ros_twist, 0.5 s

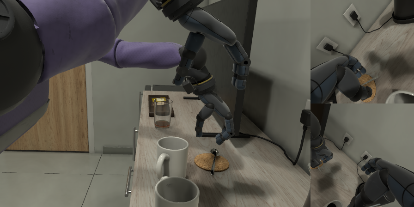R 494 55 291, 0 0 -100, 100 0 0, 83, tips 17 -11 104, 26 92 107, 7 92 107. L 553 233 112, -19 9 -98, -97 15 20, 36, tips 17 -14 106, 26 -66 107, 7 -66 107. Camera 394 -367 371, 3 96 -29, 100 -2 3

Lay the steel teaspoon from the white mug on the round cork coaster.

right_twist: {linear: {x: 0.000, y: 0.000, z: 0.000}, angular: {x: 0.00, y: 0.00, z: 0.00}}
right_gripper: {position: 0.083}
right_thumb: {thumb_x: 0.000, thumb_y: 0.000, thumb_z: 0.000}
right_index: {index_x: 0.000, index_y: 0.000, index_z: 0.000}
right_middle: {middle_x: 0.000, middle_y: 0.000, middle_z: 0.000}
left_twist: {linear: {x: -0.035, y: 0.003, z: 0.048}, angular: {x: 0.00, y: 0.00, z: 0.00}}
left_gripper: {position: 0.036}
left_thumb: {thumb_x: 0.000, thumb_y: 0.000, thumb_z: 0.000}
left_index: {index_x: 0.000, index_y: 0.000, index_z: 0.000}
left_middle: {middle_x: 0.000, middle_y: 0.000, middle_z: 0.000}
